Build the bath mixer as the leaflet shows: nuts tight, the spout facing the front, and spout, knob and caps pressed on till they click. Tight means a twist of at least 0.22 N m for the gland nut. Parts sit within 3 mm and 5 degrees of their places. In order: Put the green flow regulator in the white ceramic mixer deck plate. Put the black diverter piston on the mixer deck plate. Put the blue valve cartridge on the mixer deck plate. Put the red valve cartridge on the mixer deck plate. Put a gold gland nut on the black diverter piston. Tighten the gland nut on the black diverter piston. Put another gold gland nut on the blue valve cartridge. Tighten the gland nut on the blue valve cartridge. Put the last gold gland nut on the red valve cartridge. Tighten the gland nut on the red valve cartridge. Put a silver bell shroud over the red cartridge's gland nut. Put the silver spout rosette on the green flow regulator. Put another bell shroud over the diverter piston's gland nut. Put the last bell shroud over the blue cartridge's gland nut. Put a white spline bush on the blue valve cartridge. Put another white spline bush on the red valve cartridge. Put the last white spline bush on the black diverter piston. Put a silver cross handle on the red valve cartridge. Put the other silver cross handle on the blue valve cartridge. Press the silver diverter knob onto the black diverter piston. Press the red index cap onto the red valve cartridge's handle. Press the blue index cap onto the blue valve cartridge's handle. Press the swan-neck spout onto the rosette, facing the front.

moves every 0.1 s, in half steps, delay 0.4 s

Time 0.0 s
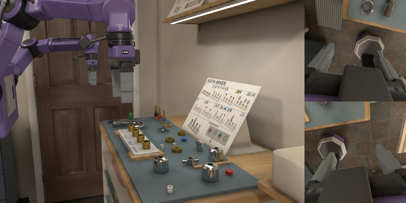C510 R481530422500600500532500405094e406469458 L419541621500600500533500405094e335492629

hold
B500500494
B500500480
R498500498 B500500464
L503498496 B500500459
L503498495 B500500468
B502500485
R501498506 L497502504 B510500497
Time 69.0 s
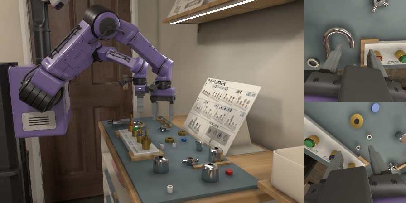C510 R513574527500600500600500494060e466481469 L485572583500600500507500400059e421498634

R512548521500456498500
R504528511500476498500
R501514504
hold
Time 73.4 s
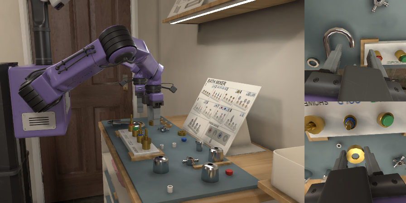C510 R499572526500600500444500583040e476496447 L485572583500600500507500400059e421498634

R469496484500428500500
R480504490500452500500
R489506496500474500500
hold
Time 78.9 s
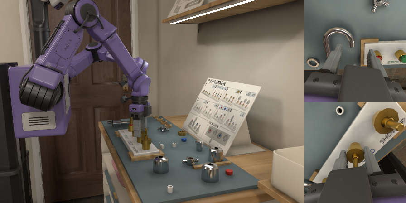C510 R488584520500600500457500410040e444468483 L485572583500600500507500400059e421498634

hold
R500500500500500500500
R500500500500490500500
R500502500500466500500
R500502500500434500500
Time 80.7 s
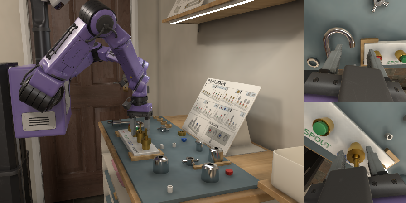C510 R487584520500600500600500497050e464478458 L485572583500600500507500400059e421498634

R500500500500350500500
R500500500500348500500e534560464
R500500500500348500500
R500500498500348500500
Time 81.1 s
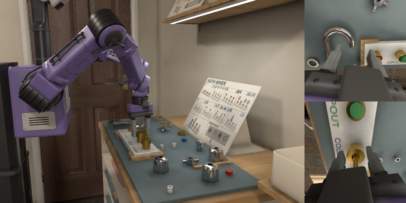C510 R488584521500600500569500573050e471487450 L485572583500600500507500400059e421498634

R500502498502350500500e522558470
R500502500502350500500
R498502500500358500500
R500500500500376500500e514542482
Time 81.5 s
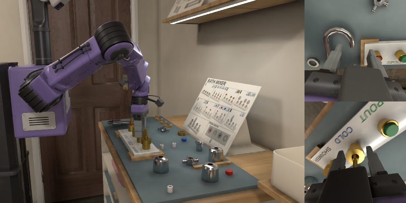C510 R488584521500600500501500600050e476496445 L485572583500600500507500400059e421498634

R500500500500406500500
R500500500500444500500
R500500500500476500460
R500500500500494500460
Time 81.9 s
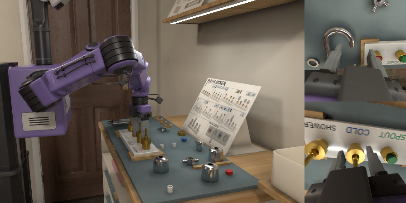C510 R488584520500600500427500569050e479504441 L485572583500600500507500400059e421498634

R498500500500500500460
R500500500500500500490
R500500500500510500490
R500500500500536500490
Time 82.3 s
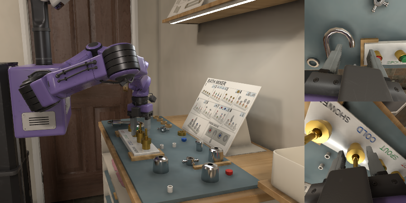C510 R488584520500600500409500542040e479507440 L485572583500600500507500400059e421498634

R500500500500570500500e495480505
R500500500500608500500
R500500500500636500500
R500500500500652500500e482450521
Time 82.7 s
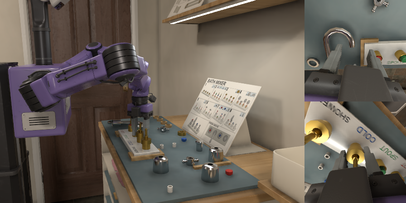C510 R488584520500600500411500546040e479506440 L485572583500600500507500400059e421498634

R500500500500658500500
R500500500500658500500
R500500500500658500500e471440531
R500500500500660500500
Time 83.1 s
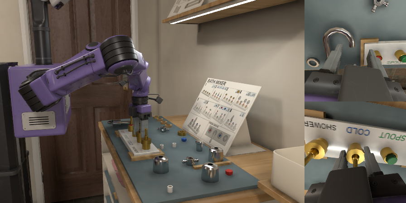C510 R488585520499600500470500595040e477499443 L485572583500600500507500400059e421498634

R500500500500660500500e466442540
R500500500500660500500
R500500500500658500500
R500500500498658500500e454442556
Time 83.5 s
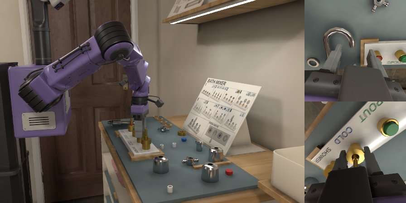C510 R488585520500600501555500583040e473490448 L485572583500600501507501400059e421498634

R500500500498658500500
R500500500498660500500
R500500500500660500500
R500500500500660500500e444462566
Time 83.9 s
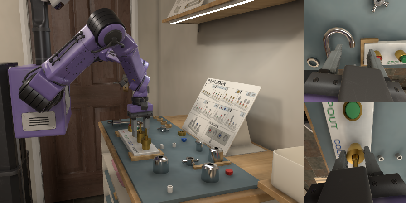C510 R488585520500600501598500521040e466480455 L485572583500600501507501400059e421498634

R500500500500660500500
R498500500500658500500
R498500500500658500500
R498500500500658500500
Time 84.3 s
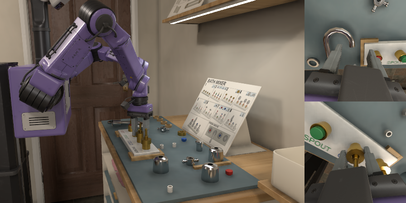C510 R488585520500600500577500436040e457473466 L485572583500600500507501400059e421498634

R498498500500640500500
R500498500500596500500
hold
hold
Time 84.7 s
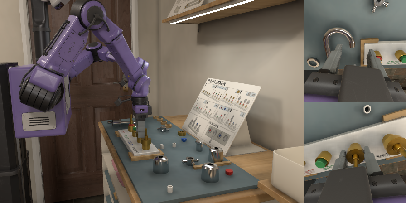C510 R488585520500600500499500400040e448469478 L485572583500600500507501400059e421498634

hold
hold
hold
hold
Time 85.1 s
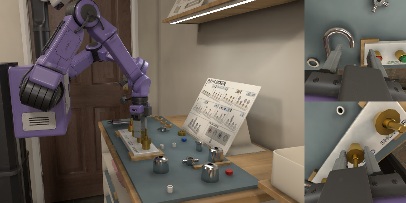C510 R488585520500600500458500409040e444469483 L485572583500600500507500400059e421498634

hold
R498496500
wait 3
R498496500500500500510
hold
hold
R500500500
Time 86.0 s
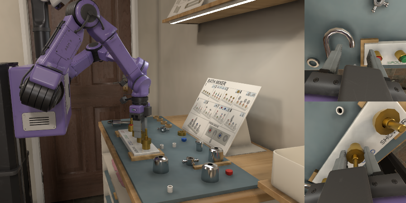C510 R488585520500600500458500409040e444469483 L485572583500600500507500400059e421498634

R502502500500498500500 L500500500
R502502500500478500500e513502488
R500500500500452500500
R498500500500414500500
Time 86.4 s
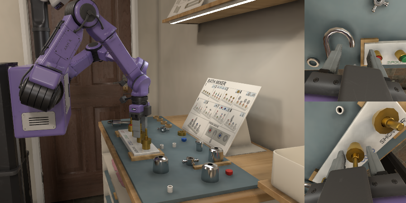C510 R487584520500600500458500409050e444468483 L485572583500600500507500400059e421498634

R498500500500384500500
R500500500500362500500
R502500500500352500500e556518434
R500500500500350500500
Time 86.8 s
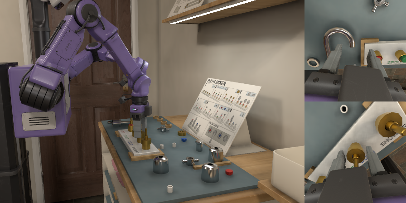C510 R488584520500600500486500401050e446469480 L485572583500600500507500400059e421498634

R500500500500348500500
R500500498500350500500
R500500500500350500500e554542433
R500500500500350500500
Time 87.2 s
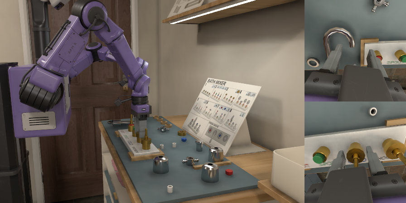C510 R487584521500600500563500422050e454471470 L485572583500600500507500400059e421498634

R500500500500350498500
R500500498500348498500
R500500500500348500500e545558446
R500500500500348500500
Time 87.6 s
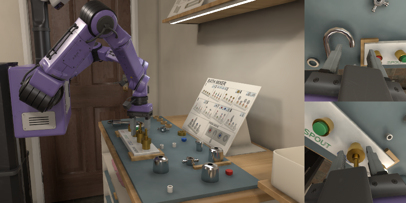C510 R487584521500600500599500486050e463477459 L485572583500600500507500400059e421498634

R502500500500350500500
R502500500500350500500
R500500500500350500500e529560465
R498500500500350500500
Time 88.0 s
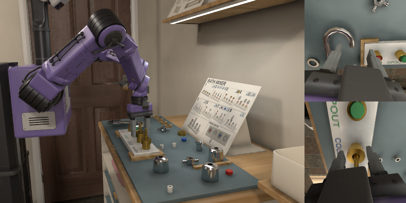C510 R487584521500600500576500565050e470486450 L485571583500600500507500400059e421498634

R498500500500350500500
R500500498500348500500e522556474
R500500500500350500500
R500502500500366500500
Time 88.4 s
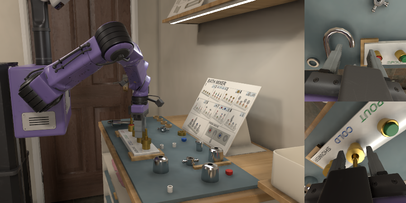C510 R488584521500600500502500600050e475495445 L485572583500600500507500400059e421498634

R500502500500390500500
R500500500500428500500
R500500500500462500460
R500500500500486500460
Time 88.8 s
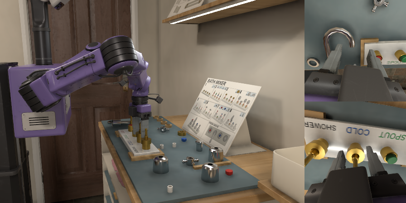C510 R488584520500600500427500568050e479504441 L485572583500600500507500400059e421498634

R500500500500496500460
R500500500500500500490
R500500500500502500490
R500500500500522500490e500500498
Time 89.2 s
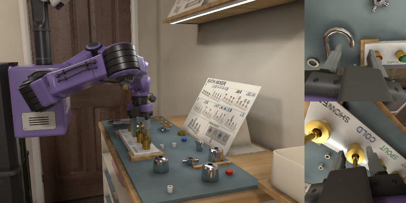C510 R488584520500600500409500542040e479506440 L485572583500600500507500400059e421498634

R500500500500550500500
R500500500500590500500
R500500500500624500500e487460512
R500500500500646500500
R500500500500656500500
